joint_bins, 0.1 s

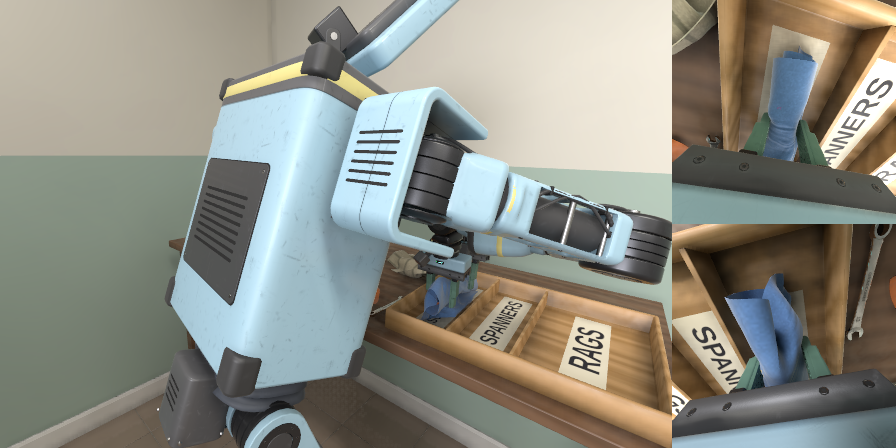R joints 89 36 -91 128 64 -88 81, 350 -108 895, 11 4 -99, -20 98 2, 44. L joints 103 -6 -102 60 99 -78 -104, 488 -82 894, -13 -4 -99, 20 -98 2, 36. Torso joints 468. Base. Camera -320 -518 1246, 61 76 -22, 78 -63 2

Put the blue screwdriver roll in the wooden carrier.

127 128 128 128 126 130 128 92 132 129 122 130 133 132 128 70 126 128 128 128
